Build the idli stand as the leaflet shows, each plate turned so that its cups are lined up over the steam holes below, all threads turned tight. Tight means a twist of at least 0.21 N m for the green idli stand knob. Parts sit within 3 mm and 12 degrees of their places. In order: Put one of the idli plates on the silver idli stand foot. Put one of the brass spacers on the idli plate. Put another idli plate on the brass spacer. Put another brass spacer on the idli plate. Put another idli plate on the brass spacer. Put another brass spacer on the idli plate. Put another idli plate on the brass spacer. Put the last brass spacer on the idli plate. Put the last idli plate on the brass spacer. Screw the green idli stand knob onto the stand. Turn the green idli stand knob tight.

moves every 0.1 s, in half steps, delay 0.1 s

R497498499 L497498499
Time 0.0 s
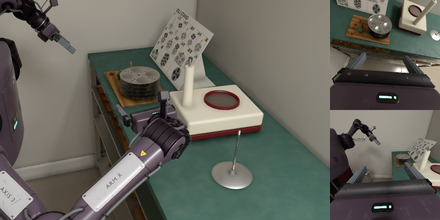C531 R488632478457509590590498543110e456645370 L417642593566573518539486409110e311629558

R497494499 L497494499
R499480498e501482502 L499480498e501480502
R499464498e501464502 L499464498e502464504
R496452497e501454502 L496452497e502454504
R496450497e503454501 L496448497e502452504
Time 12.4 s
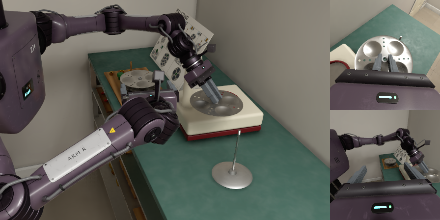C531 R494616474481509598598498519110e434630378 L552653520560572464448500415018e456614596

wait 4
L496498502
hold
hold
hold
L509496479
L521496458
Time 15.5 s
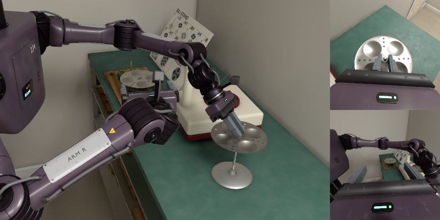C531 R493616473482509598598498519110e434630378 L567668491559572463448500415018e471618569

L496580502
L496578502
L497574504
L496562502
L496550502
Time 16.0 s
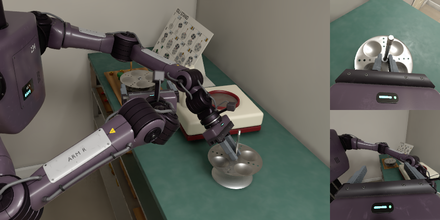C531 R494616473482509598598498519110e434630378 L567690491559572463448500415018e470627567

L496534502
L496520502
L496508502
hold
hold
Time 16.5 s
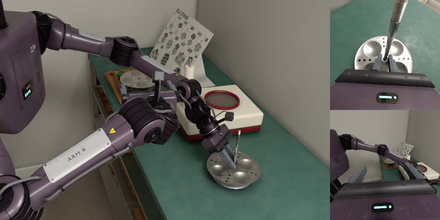C531 R494616473481509598598498519110e434630378 L567697491560571463448500415018e469631565

hold
hold
L497500504
hold
hold
L499502503500500500518
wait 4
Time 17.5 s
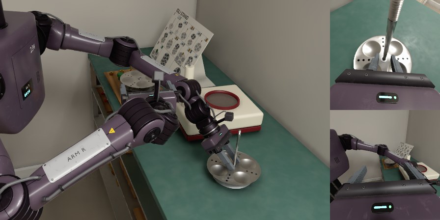C531 R493616473482509598598498519110e434630378 L567698491560571463448500415036e469631565

hold
L497500504
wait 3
L480482513
L459464526
L438454537
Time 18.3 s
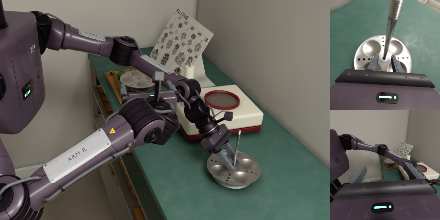C531 R494616473481509598598498519110e434630378 L566697492560571463448500415036e468631568

L419458547500498500500
L410468552
L407476551498498501500
L409478550498498501500
L409478550500498500500
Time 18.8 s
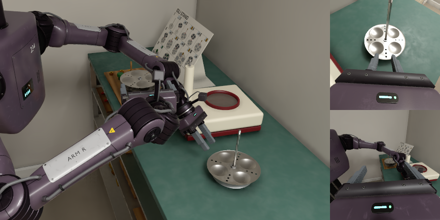C531 R493616474482509598598498519110e434630378 L544687505561571464449500414036e457628591

L409478554500496500500
L411480558500494500500
L414482565500492500500
L422482570500490500500
L427484577500488500500
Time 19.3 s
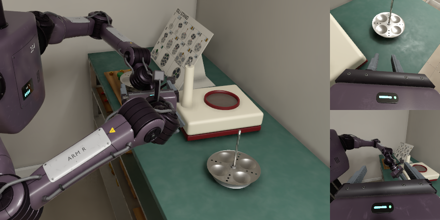C531 R493616474481509598598498519110e435630378 L518681524563571468455500411036e434621613

L433486583500486500500
L439490591500482500500
L445492594500480500500
L453494597500478500500
L461496602499476498500
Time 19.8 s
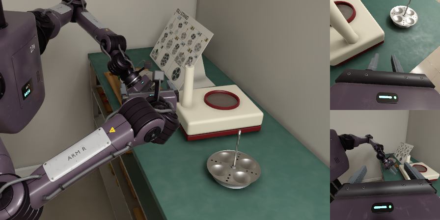C531 R493616474481509598598498519110e435630378 L502679546567571478468500405036e411610622

L464498604499476498500e411458499
L467498605500474500500e421460492
L470496606500474500500e430462487
L467500605500474500500
L468498607502474499500
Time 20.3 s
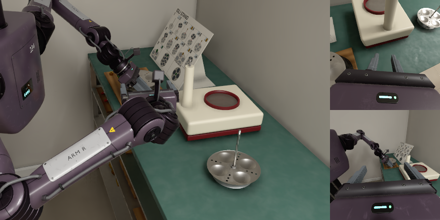C531 R493616474481509598598498519110e435630379 L492678578571570496495499400036e383594619

L466498608502474499500
L467498605500474500500e456478480
L467498605500474500500e461486482
L467498605500472500500e467486484
L465498606500472500500e476488485
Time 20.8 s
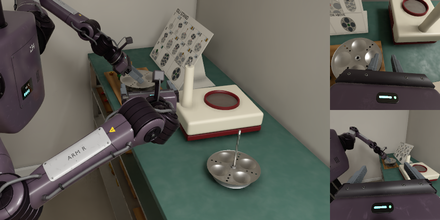C531 R493616474481509598598498519110e435630379 L484678605570570512517500401036e372589614

L464500604502472499500e480490488
L462502604502472499500e484494490
L455506600500472500500e487496493
L448510599500470500500e490498494
L443516593502468499500e494502497
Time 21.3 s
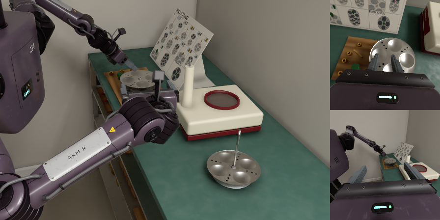C531 R494616474481509598598498519110e435630379 L474679635564570530543500410036e366586611

L436522590502466499500e495504498
L431528584502464499500e498506501
L429532576500466500500e499510503
L433532562500470500500
L442530548502472499500
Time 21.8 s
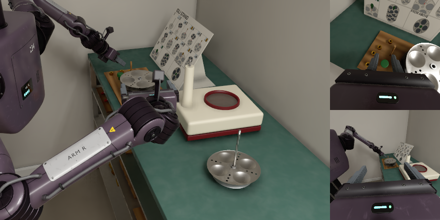C531 R493616474482509598598498519110e435630379 L456686659552570550570500428036e364587610

L456522532502480499500
L471512518500488500500
L484504508
L492500502501498502500
L496500500
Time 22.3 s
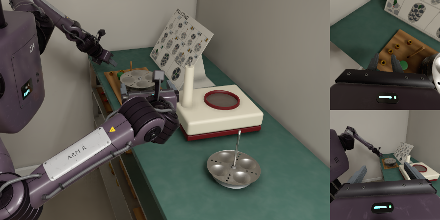C531 R493616474481509598598498519110e435630379 L446692668543570557580499440036e364588611

hold
hold
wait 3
L499496494
hold
hold
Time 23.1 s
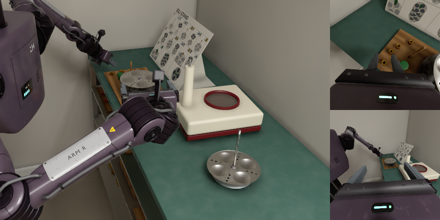C531 R493616474481509598598498519110e435630379 L446692668543570558580500440036e365588611

hold
L496518497
L496536497
L499538498e517522516
L499532498e514524513
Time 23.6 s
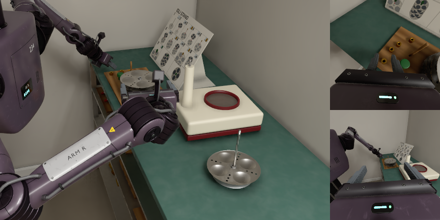C531 R493616474482509598598498519110e435630379 L445696668543570558580500441036e367590612

L499524498
L498518496
L496510497
hold
hold
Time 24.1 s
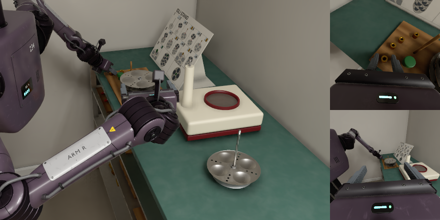C531 R493616474481509598598498519110e435630379 L445703667543570558580500441036e370593615

hold
L499496498500500500464
hold
hold
hold
hold
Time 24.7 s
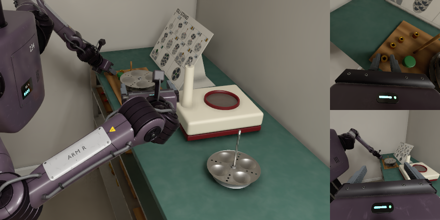C531 R493616474482509598598498519110e435630379 L445703667543570558580500441021e370593615

hold
L497490499
L497474499
L499464498
L499460498
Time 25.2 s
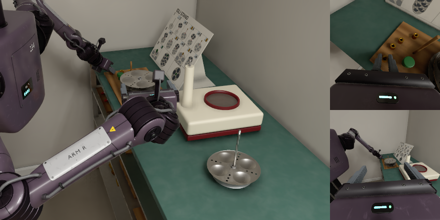C531 R494616474481509598598498519110e435630379 L445700667542570558580500440018e368592614

L499464498
L497472499
L497482499
hold
hold
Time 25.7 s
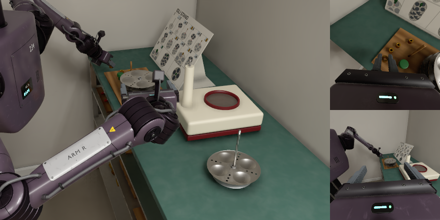C531 R493616474481509598598498519110e435630379 L445692667542570558580500441018e365588611

hold
L516488478500506500500
L535476455500514500500e495498496
L548468436500520500500e492494493
L559462426501522497500e498494496
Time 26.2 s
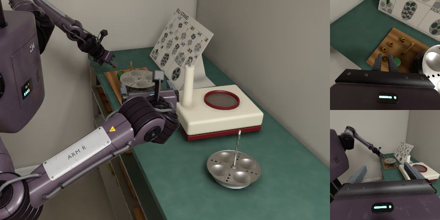C531 R493616474481509598598498519110e435630379 L451689661546570554576500435018e364588610

L562462420500524500500e503494501
L562462420500524500500e506498503
L561464418499524498500e512500505
L559466415499522498500e514504509
L558466413500522500500e518510513
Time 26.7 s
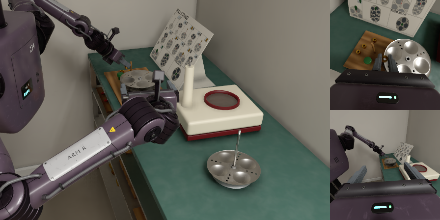C531 R494616474481509598598498519110e435630379 L468679639558570543559500420018e365586610

L557464416500520500500e524512517
L555468415500520500500e533516519
L556470412500520500500e539520523
L553470411500518500500e547522525
L552470410499516498500e557526527
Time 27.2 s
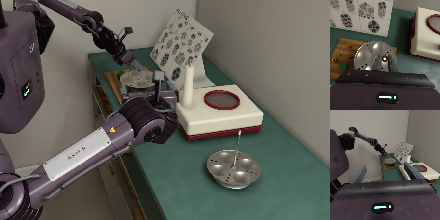C531 R493616474482509598598498519110e435630379 L485671615565570531543500410018e371590614

L550472410499516498500e568532527
L550472410500516500500e577540527
L549472409500514500500
L549474409500514500500
L549476409500514500500
